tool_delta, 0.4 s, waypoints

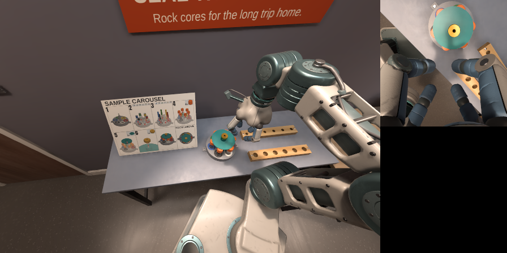R 204 454 297, 0 100 0, 98 0 21, 42, tips 0 -31 158, 31 0 158, 0 31 158, -31 0 157. Base. Head 31 55. Camera 714, 0 82 57, 100 0 0

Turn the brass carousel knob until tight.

done
